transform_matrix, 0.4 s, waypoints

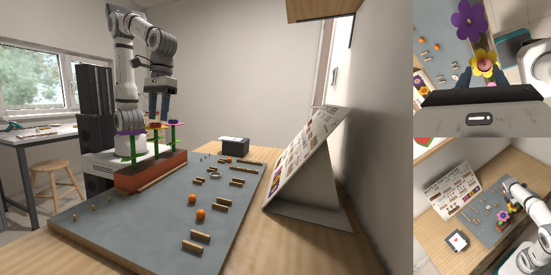R 359 -171 217, -3 -14 -99, -97 26 0, 49. Camera 748 -665 281, -39 90 -21, 91 40 2
matrix: -0.256 -0.966 -0.034 0.359 -0.957 0.258 -0.135 -0.171 0.139 -0.002 -0.990 0.217; gripper: 0.049

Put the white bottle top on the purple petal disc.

matrix: -0.169 -0.986 -0.015 0.470 -0.982 0.169 -0.087 -0.135 0.088 0.000 -0.996 0.211; gripper: 0.052
